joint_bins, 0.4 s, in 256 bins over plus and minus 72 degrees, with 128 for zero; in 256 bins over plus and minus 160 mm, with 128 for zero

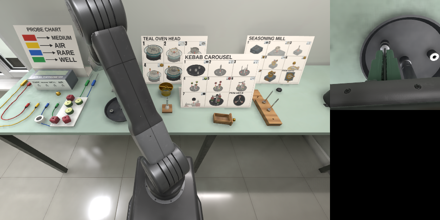R joints -36 42 83 0 55 80, 517 250 931, 0 0 -100, -70 -71 0, 5. Torso joints 469. Base. Head 0 50. Camera -92 1 1506, 64 0 -77, 0 -100 0

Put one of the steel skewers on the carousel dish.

128 128 128 128 128 128 53 128 128 128 128 128 128
